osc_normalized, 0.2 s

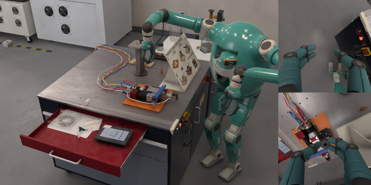R 490 -351 1037, 0 2 -100, -100 -3 0, 16, tips 0 -17 145, 12 16 146, -12 16 146. L 456 273 944, 37 1 -93, 0 -100 -1, 47, tips 0 33 146, 12 -32 146, -12 -31 146. Base. Camera 1721 1118 2002, -52 -67 -54, -78 63 -3

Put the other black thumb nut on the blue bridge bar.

[-0.003, 0.252, -0.139, -0.006, 0.004, 0.294, 0.98, 0.000, -0.011, 0.003, 0.000, 0.015, 0.003, 0.000, 0.015, 0.003, 0.000, 0.000, 0.000, 0.000, 0.000, 0.000, 0.25, 0.000, 0.000, 0.000, 0.000, 0.000, 0.000, 0.000, 0.000, 0.000, 0.000, 0.000, 0.000]
